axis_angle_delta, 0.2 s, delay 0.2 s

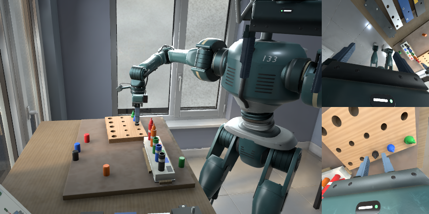R 257 -437 75, 0 -1 -100, -66 -75 0, 35. L 508 226 424, 0 0 -100, 0 -100 0, 110. Base. Camera 950 371 509, -68 -65 -34, -70 71 4

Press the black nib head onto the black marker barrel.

right position: 0.0 0.0 -2.4
left position: 0.0 0.0 0.0
